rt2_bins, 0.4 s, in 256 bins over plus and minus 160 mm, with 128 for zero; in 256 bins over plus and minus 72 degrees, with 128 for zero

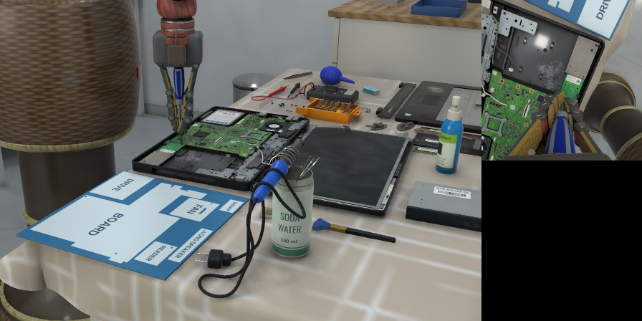R 323 -305 64, 0 0 -100, -100 2 0, 11. Base. Camera 416 -1443 457, 2 92 -39, 100 -2 1

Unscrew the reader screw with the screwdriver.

0 129 128 128 128 127 213 252 128 128 128
